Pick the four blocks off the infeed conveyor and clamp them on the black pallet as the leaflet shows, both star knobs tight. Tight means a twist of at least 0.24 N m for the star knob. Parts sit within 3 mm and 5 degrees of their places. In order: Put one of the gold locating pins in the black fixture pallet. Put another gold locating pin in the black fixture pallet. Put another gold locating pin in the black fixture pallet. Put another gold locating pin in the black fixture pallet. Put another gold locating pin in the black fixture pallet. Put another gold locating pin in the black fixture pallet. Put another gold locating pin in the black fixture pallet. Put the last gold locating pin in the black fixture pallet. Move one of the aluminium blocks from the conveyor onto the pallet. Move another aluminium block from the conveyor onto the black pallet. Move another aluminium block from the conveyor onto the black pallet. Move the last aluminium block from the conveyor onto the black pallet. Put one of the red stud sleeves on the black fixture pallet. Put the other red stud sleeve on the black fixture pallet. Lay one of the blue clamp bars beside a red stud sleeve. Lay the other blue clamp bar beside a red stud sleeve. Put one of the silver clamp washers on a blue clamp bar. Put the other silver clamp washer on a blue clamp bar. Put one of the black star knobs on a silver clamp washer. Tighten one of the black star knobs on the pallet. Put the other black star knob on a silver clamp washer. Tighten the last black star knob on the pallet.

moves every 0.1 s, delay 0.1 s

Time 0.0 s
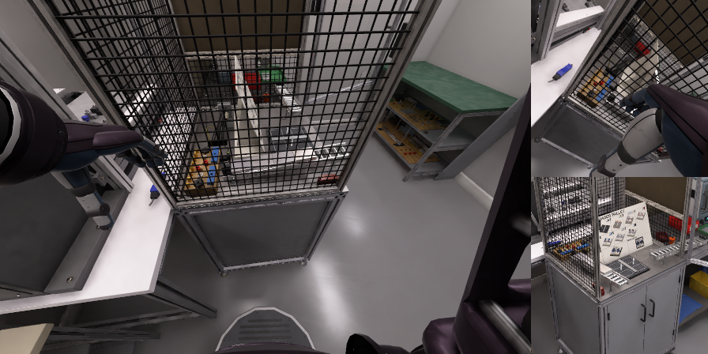C548 R455548288500600500501500600081t513490603i518589604m503590605r489590602l476588586e521485262 E499548

hold
B500498500
B501493500
B501487500
B502480500
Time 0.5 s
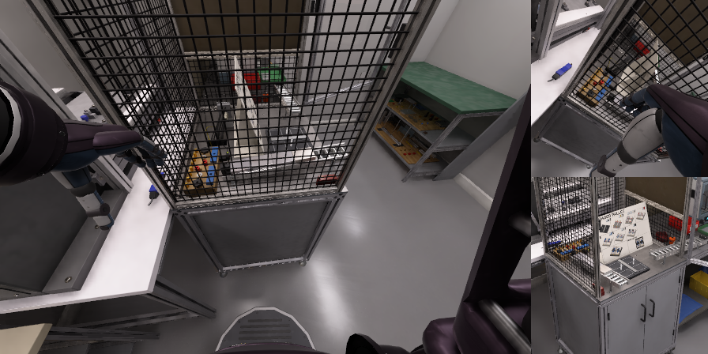C548 R455548288500600500501500600081t513490603i518589604m503590605r489590602l476588586e521485262 E499548

B503473500
B503467499
B504461499
B504456500
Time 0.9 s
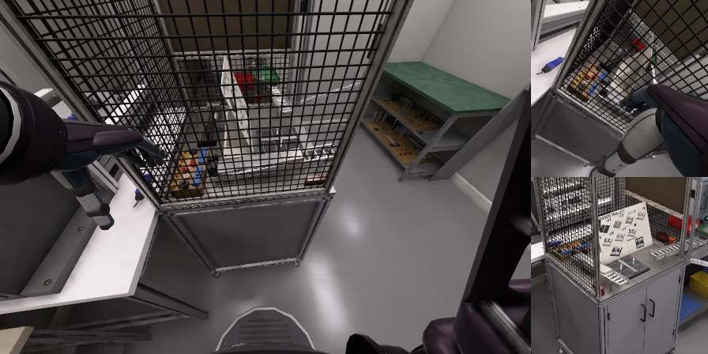C548 R455548288500600500501500600081t513490603i518589604m503590605r489590602l476588586e519485261 E499548

B505451500
B505447499
B505442499
B506439499
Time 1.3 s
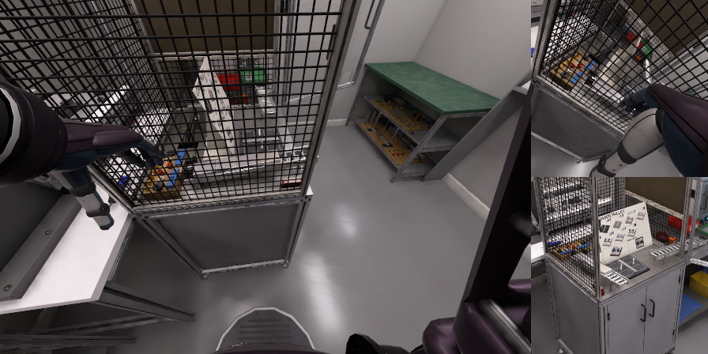C548 R455548288500600500501500600081t513490603i518589604m503590605r489590602l476588586e518485261 E499548

B506436499
B506434499
B507433499
B507431499
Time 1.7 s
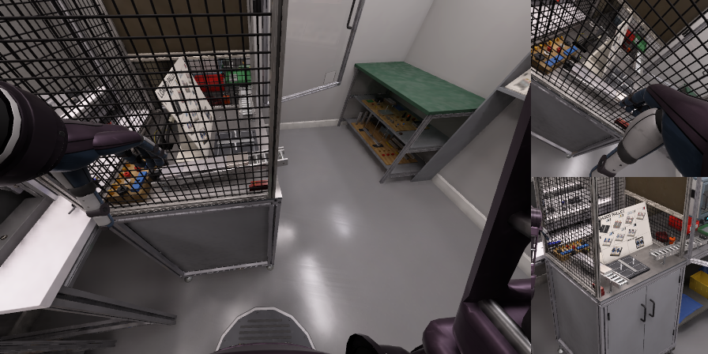C548 R455548288500600500501500600081t513490603i518589604m503590605r489590602l476588586e517485261 E499548

B507431500
B506432500
B506434499
B506436499
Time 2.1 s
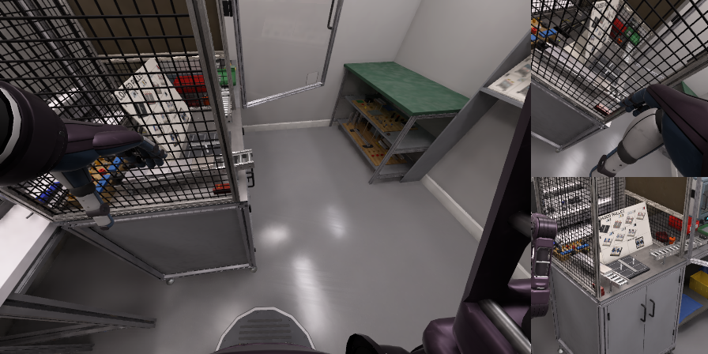C548 R455548288500600500501500600081t513490603i518589604m503590605r489590602l476588586e517485261 E499548

B506438499
B506440499
B506445499
B505449500
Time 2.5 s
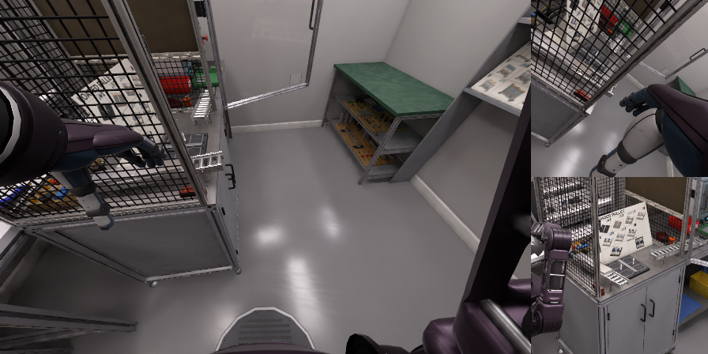C548 R455548288500600500501500600081t513490603i518589604m503590605r489590602l476588586e517485261 E499548

B504454500
B504458499
B504464499
B503470500
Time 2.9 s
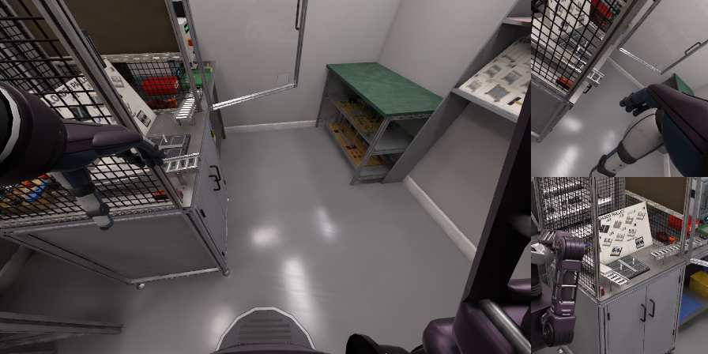C548 R455548288500600500501500600081t513490603i518589604m503590605r489590602l476588586e518485262 E499548

B502477500
B501484500
B501490500
hold
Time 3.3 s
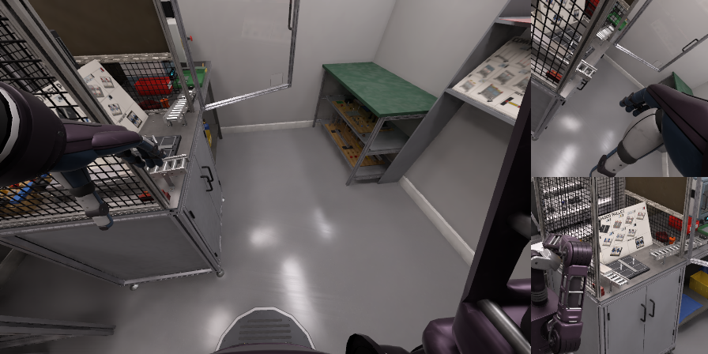C548 R455548288500600500501500600081t513490603i518589604m503590605r489590602l476588586e520485262 E499548

B502495505
B506490513
B510482522
B513475530
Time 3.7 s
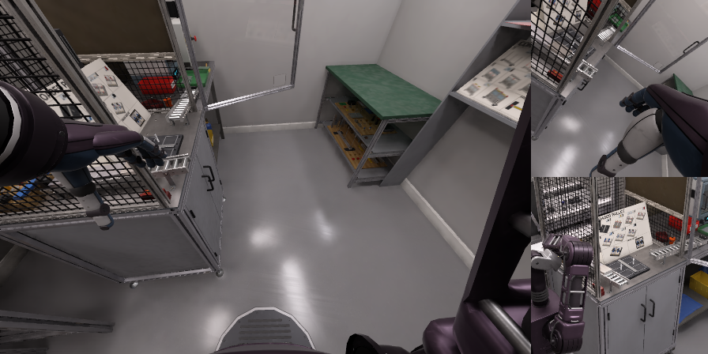C548 R455548288500600500501500600081t513490603i518589604m503590605r489590602l476588586e522485262 E499548

B517468538
B521463545
B525457552
B527453558
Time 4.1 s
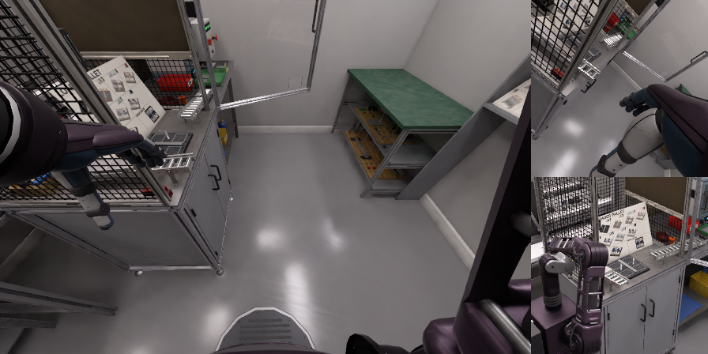C548 R455548288500600500501500600081t513490603i518589604m503590605r489590602l476588586e520485261 E499548

B530448563
B532445567
B533443570
B535441573
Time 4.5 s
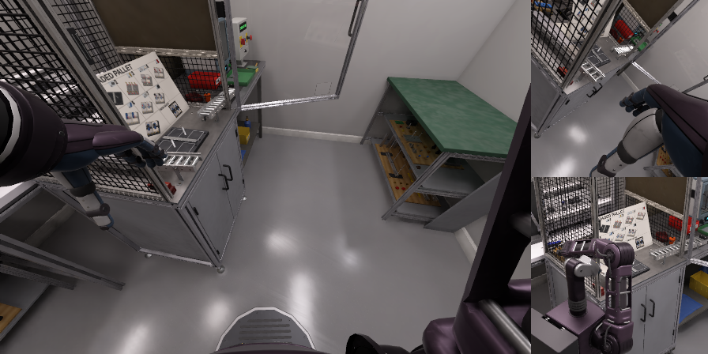C548 R455548288500600500501500600081t513490603i518589604m503590605r489590602l476588586e519485260 E499548

B536441574
B536440575
B535440574
B535442572
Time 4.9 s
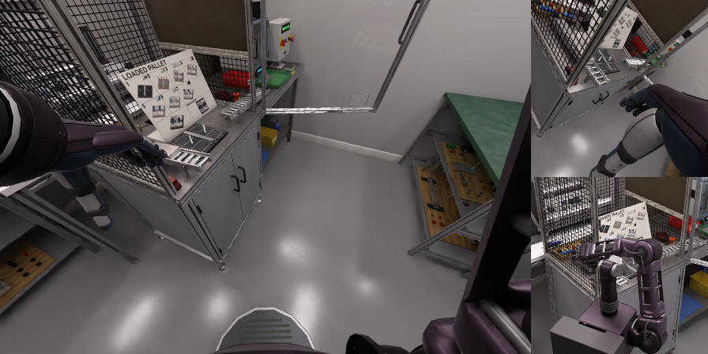C548 R455548288500600500501500600081t513490603i518589604m503590605r489590602l476588586e519485260 E499548

B533444569
B531448565
B528452560
B526455555
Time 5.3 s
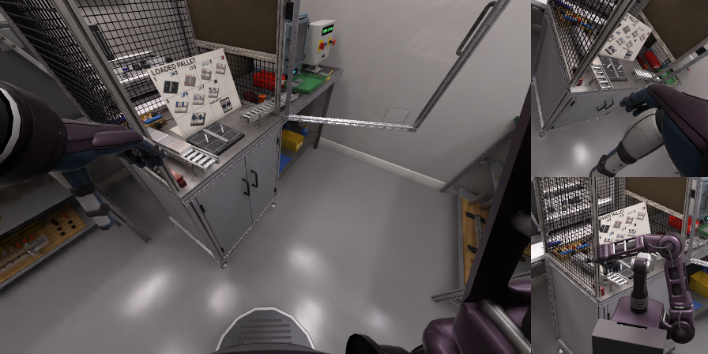C548 R455548288500600500501500600081t513490603i518589604m503590605r489590602l476588586e518485260 E499548

B522460549
B519466542
B515472534
B512478526
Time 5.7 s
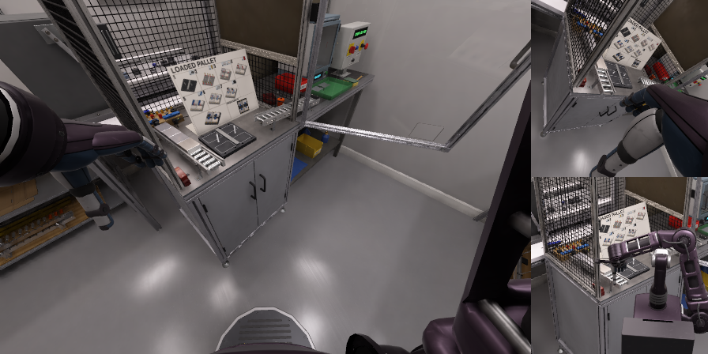C548 R455548288500600500501500600081t513490603i518589604m503590605r489590602l476588586e520485261 E499548

B508486517
B504493508
hold
hold
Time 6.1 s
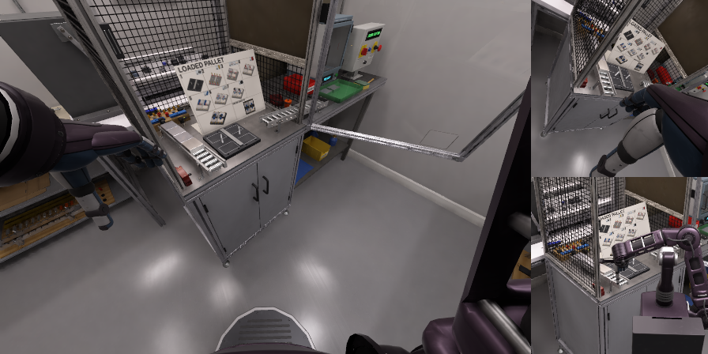C548 R455548288500600500501500600081t513490603i518589604m503590605r489590602l476588586e520485261 E499548

hold
hold
hold
hold
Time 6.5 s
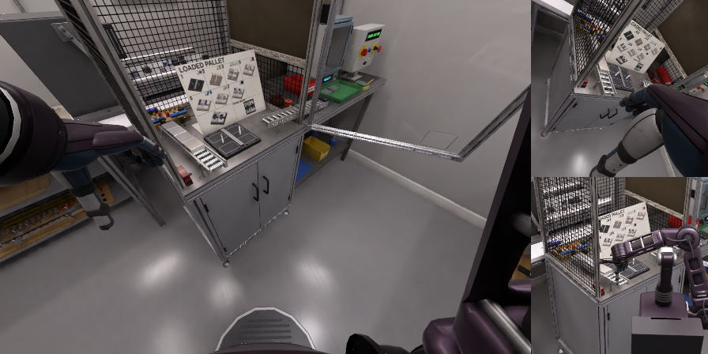C548 R455548288500600500501500600081t513490603i518589604m503590605r489590602l476588586e521485262 E499548

hold
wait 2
R500501499498501501500
R501502496494502504500
R501503493491503506500e509499504
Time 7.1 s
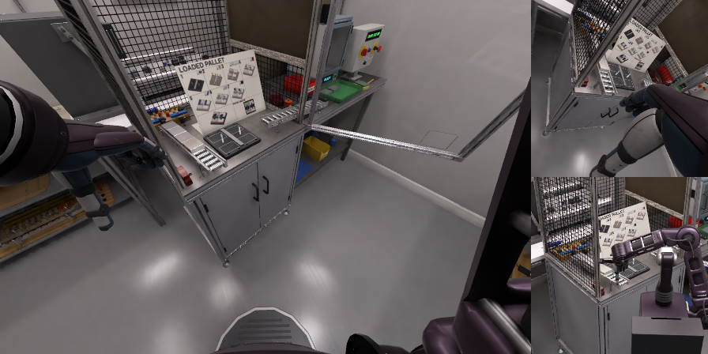C548 R455549287497600496502504600081t513490603i518589604m503590605r489590602l476588586e522485263 E499548

R502504491488504508500e512499504
R501503488484506511500e516500508
R501502486480508514500e519501511
R501499485476510516500e522501512
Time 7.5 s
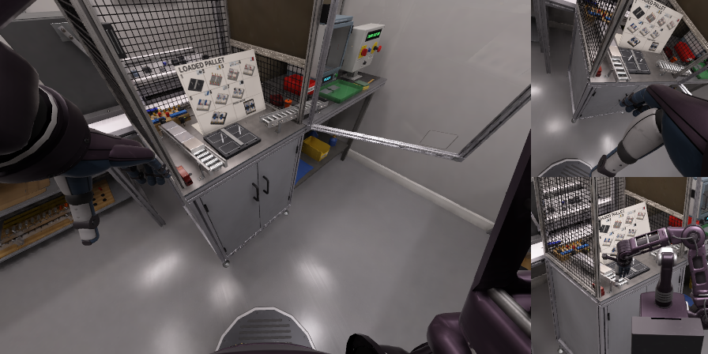C548 R455550281479595475508527596081t513490603i518589604m503590605r489590602l476588586e529485266 E499548

R500495483473513518500e525503514
R499491483471515519500e528505515
R498485484467518521500e531508516
R497478488463522522500e535510517
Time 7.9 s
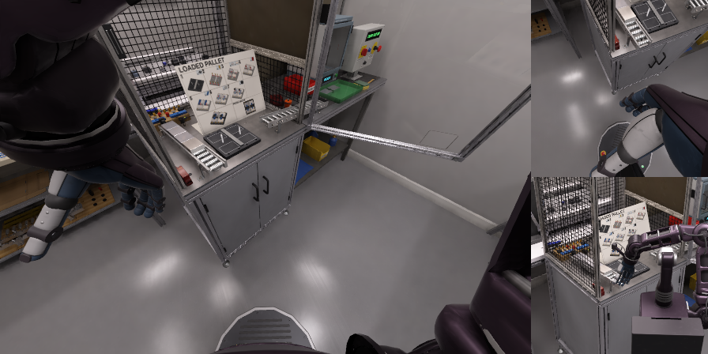C548 R454546274450571451513563577081t513490603i518589604m503590605r489590602l476588586e537486270 E499548

R498472495461525523500e537512517
R500467504458528524500e540515517
R504464515455531523500e542519516
R510464528452534522500e544522514
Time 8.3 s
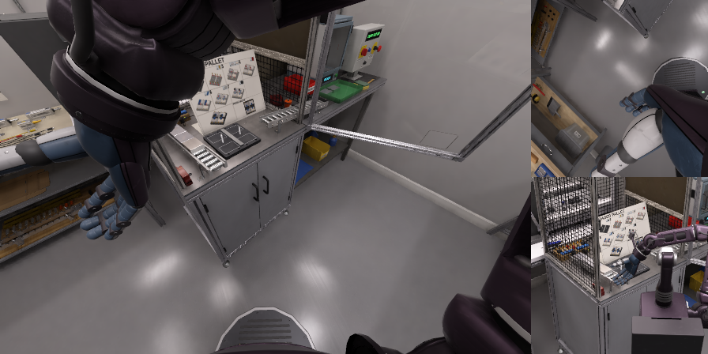C548 R452532273413514453503597524081t513490603i518589604m503590605r489590602l476588586e553491276 E499548

R517468541449537521500e545526511
R525478552447539519500e545529508
R534490560444541517500e545531505
R546501564439543516500e546533499
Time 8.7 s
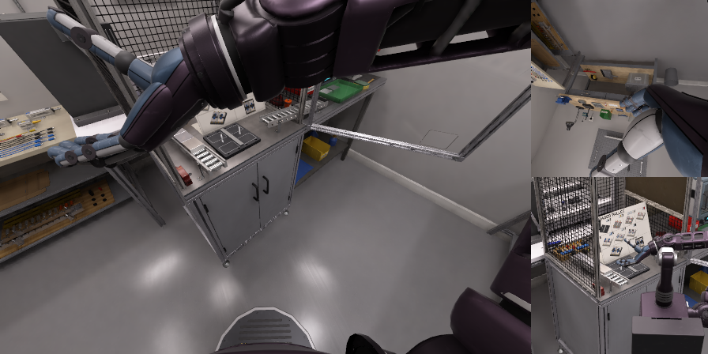C548 R462518295407469518464583457081t513490603i518589604m503590605r489590602l476588586e572502280 E499548

R558510561433544517500
R570512552426545521500
R574511535426542526500
R574513519428540531500
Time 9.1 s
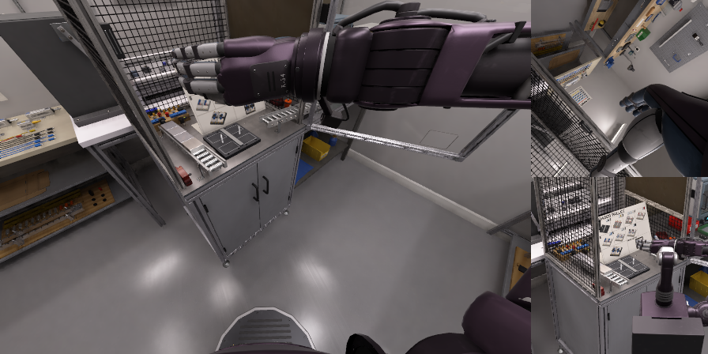C548 R496524322457516589410493458081t513490603i518589604m503590605r489590602l476588586e597520272 E499548

R574520508432537534500
R576526506441534534500
R577530510455530529500e530549460
R579535514468527523500e524551458
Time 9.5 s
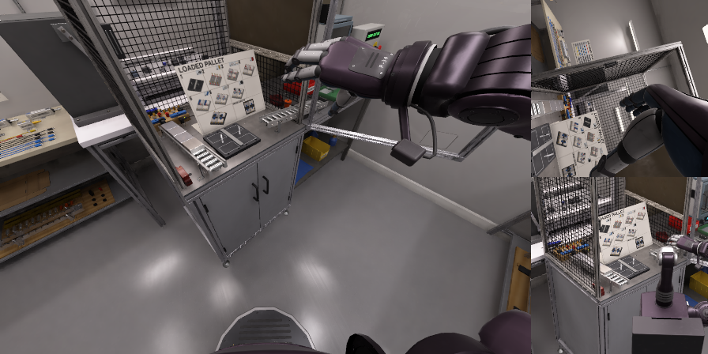C548 R526535324474568569422443527081t513490603i518589604m503590605r489590602l476588586e609533260 E499548

R581540512475526519500
R581542503478524515500
R580544493481523511500e506529445
R579544485483523508500
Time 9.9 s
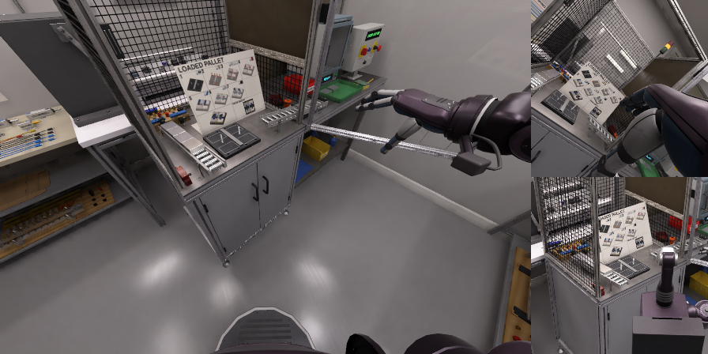C548 R561554325474583549458445572081t513490603i518589604m503590605r489590602l476588586e617553239 E499548

R576542477485522504500
R573539470487521501500e491499444
R568533464488519499500e488487445
R562526459489518497500e486484452
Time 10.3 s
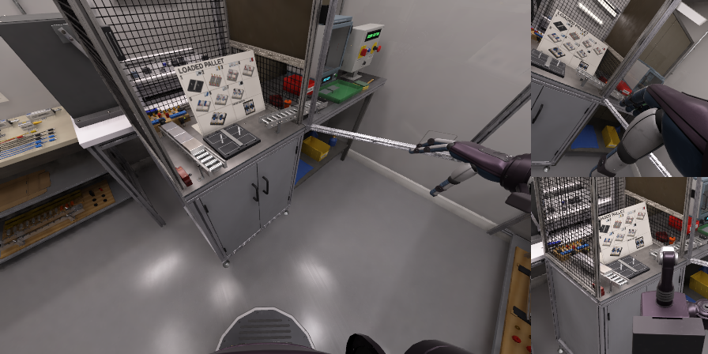C548 R593574313481591537488461591081t513490603i518589604m503590605r489590602l476588586e614560215 E499548

R555519457489516496500
R547514457490514495500e483481466
R540509460491513495500e483476470
R533503463492511495500e484478476
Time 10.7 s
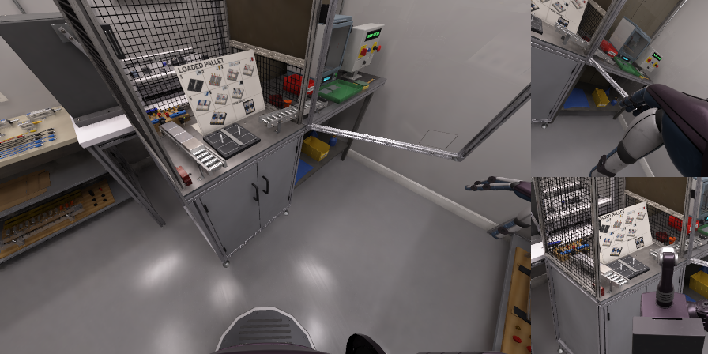C548 R616581293492596525509475597081t513490603i518589604m503590605r489590602l476588586e606552196 E499548

R527500467493509495500e485481480
R521499472494507496500e487483485
R515498478495506497500e490487490
R511497485497504497500e493490494
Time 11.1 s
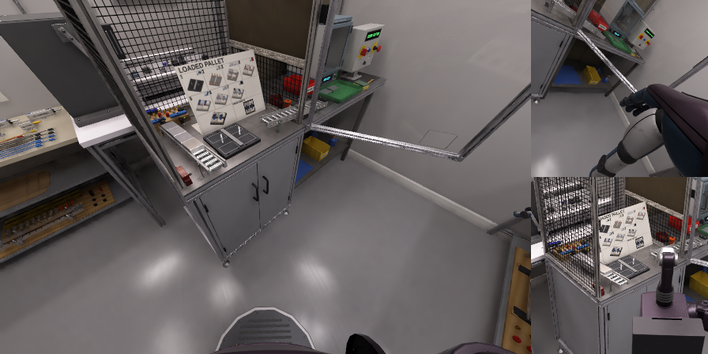C548 R628582278500599516520484597081t513490603i518589604m503590605r489590602l476588586e600544187 E499548

R506498491498503498500e496494497
R502499496
hold
hold
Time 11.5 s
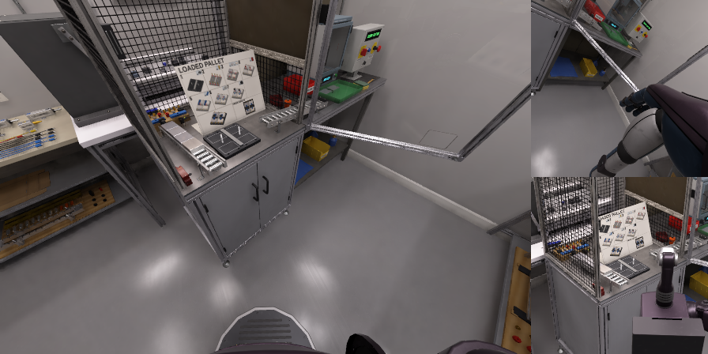C548 R630581274503599514524486596081t513490603i518589604m503590605r489590602l476588586e597541185 E499548

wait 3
R498500502
R497500503
hold
hold
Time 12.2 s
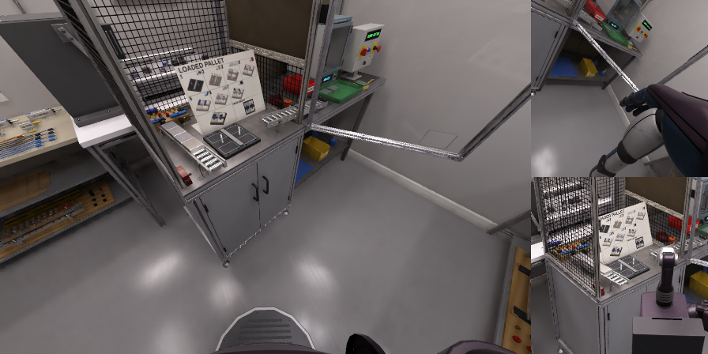C548 R630581275503599514523486596081t513490603i518589604m503590605r489590602l476588586e597540185 E499548

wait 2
Ri501500500r500491501l500498501
Rm501500500r500464495l502480506
Ri502500500m502500500r502446473l505455497
Rr502457456l506449473
Rr502481461l504468460
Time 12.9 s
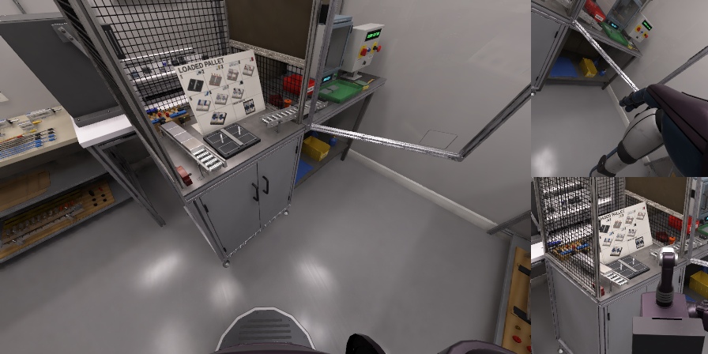C548 R630581275503599514524486596081t513490603i519589604m505590605r490542587l479553589e597540185 E499548

Rl501490469
Rl500500488
Rr500500498l500500496
R499502501
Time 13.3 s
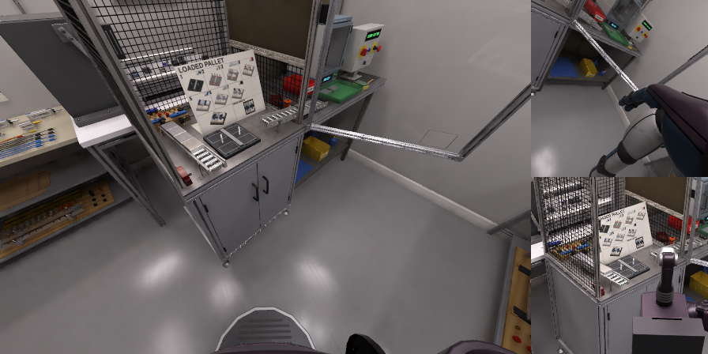C548 R630581275503599514524486596081t513489603i520589604m505590605r492534557l482532552e597540185 E499548

R499509501r500500499e501510501
R499517501e501518501
R499522501e501522501
R499523501e501521501
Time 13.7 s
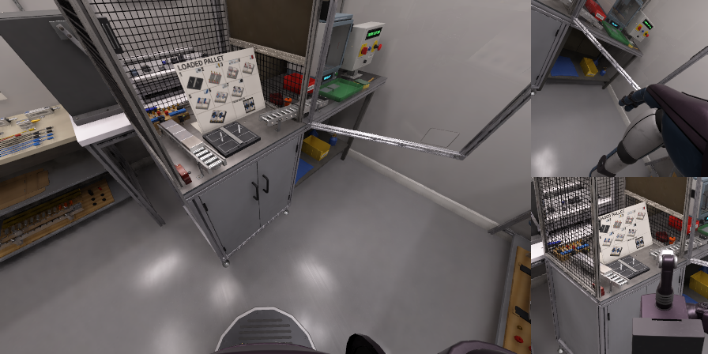C548 R630582274503599514523486596081t513489603i520589604m505590605r492534556l482532550e597541185 E499548

R498520501e501520501
R498518501e501518501
R499516501e500517501
R499516501e500519501
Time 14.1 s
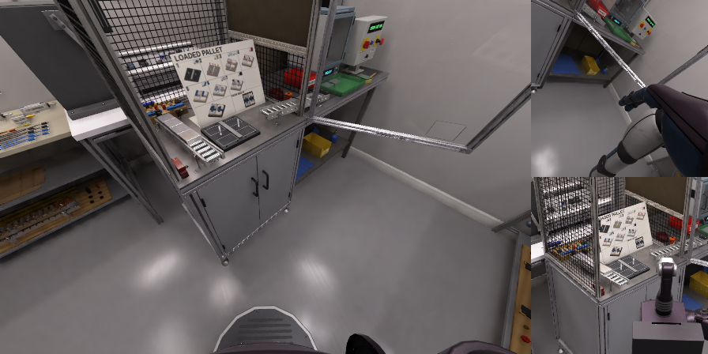C548 R630583275503599514524486596081t513489603i520589604m505590605r492534556l482532550e597541185 E499548

R499513501e500520501
R499506501
hold
hold
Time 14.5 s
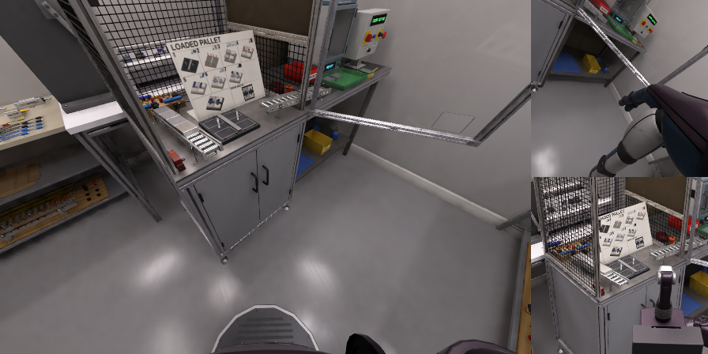C548 R630580274503599514524486596081t513489603i520589604m505590605r492534556l482532550e597540185 E499548

hold
hold
E498500
E484499
E456497
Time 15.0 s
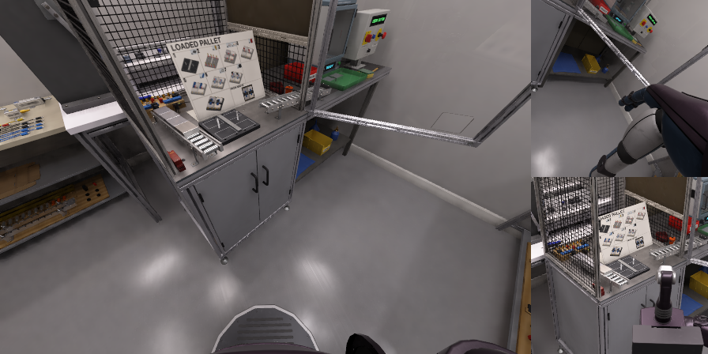C548 R630580275503599514523486596081t513489603i520589604m505590605r492534556l482532550e597540185 E499548

E423494
E392491
E371490
E363489
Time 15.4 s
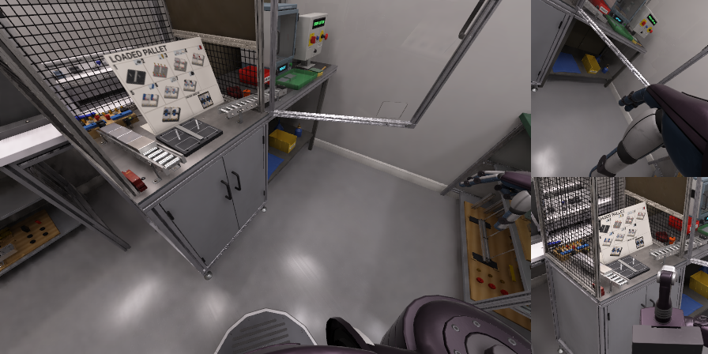C547 R613581309499599514496486599081t513489603i520589604m505590605r492534556l482532550e606541214 E483546

E368490
E386491
E415493
E450496
